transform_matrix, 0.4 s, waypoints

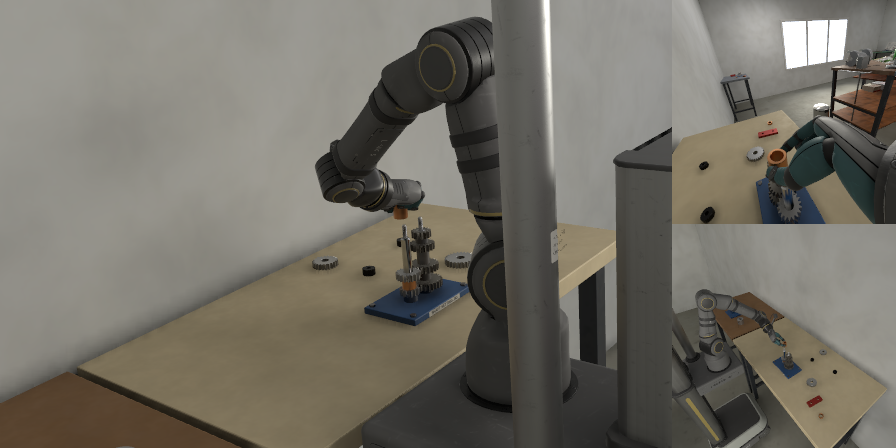R 407 -217 183, 58 -53 -62, -68 -73 0, 10, tips 13 24 104, 12 56 105, 6 38 53. Base. Camera -487 876 624, 66 -69 -31, -74 -66 -11
matrix: 0.457 -0.678 0.576 0.407 -0.425 -0.735 -0.528 -0.217 0.782 -0.004 -0.624 0.183; gripper: 0.010; thumb: 0.013 0.024 0.104; index: 0.012 0.056 0.105; middle: 0.006 0.038 0.053
base: 0.000 0.000 0.000

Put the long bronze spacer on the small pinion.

matrix: 0.451 -0.697 0.557 0.402 -0.438 -0.717 -0.543 -0.218 0.778 0.001 -0.629 0.141; gripper: 0.000; thumb: 0.014 0.036 0.101; index: 0.015 0.044 0.101
